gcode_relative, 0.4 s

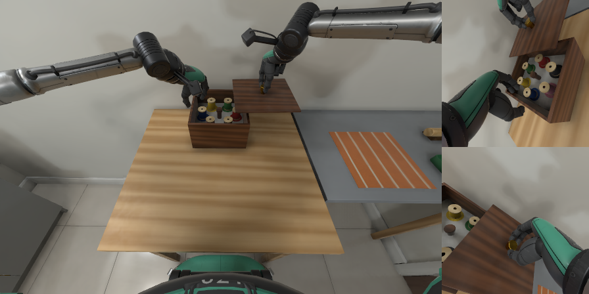R 639 -150 194, -1 1 -100, 100 -2 -1, 16, tips 15 28 124, 25 60 126, 6 58 125, -10 42 56, -22 42 51. L 593 85 174, 22 14 -97, -77 63 -8, 40, tips 15 -20 124, 24 -74 125, 7 -75 125, -10 -40 66, -22 -39 60. Base. Head 0 45. Camera 129 0 502, 62 0 -78, 0 -100 0

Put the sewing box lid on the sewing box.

T1 G91 G1 X-9.0 Y91.5 Z0.5 A2.6 B-2.7 C-0.1 S1.1
T2 G91 G1 X-49.7 Y64.3 Z6.5 A-3.0 B4.6 C14.2 S39.8
